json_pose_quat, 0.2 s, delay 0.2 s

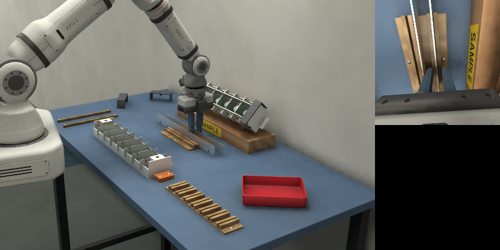R 623 126 35, 0 0 -100, 98 22 0, 19. Base. Camera 35 -1371 670, 33 87 -36, 94 -35 0
{"arm": {"position": [0.623, 0.126, 0.035], "rotation": [0.000, 0.626, 0.780, 0.003], "gripper": 0.019}, "base": [0.000, 0.000, 0.000]}

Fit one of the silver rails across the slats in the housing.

{"arm": {"position": [0.623, 0.125, 0.033], "rotation": [0.000, 0.629, 0.777, 0.003], "gripper": 0.000}}
